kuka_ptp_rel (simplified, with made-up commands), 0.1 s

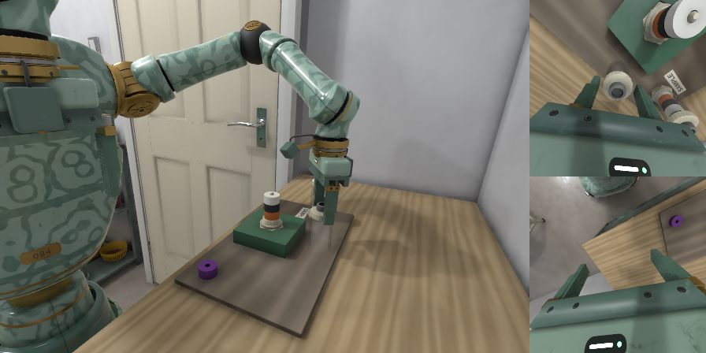R joints 127 15 -99 105 -96 99 -124, 412 -10 221, 0 0 -100, 0 100 0, 110. L joints -40 130 27 91 137 -71 86, 519 402 95, 0 -1 -100, -71 70 -1, 61. Torso joints 263. Base. Camera 748 -65 339, -60 73 -32, 77 64 2

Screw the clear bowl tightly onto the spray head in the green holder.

L: PTP_REL {A1 -0.57, A2 0.00, A3 0.03, A4 -0.25, A5 -0.26, A6 0.48, A7 -0.28}
L: GRIP(59.2)
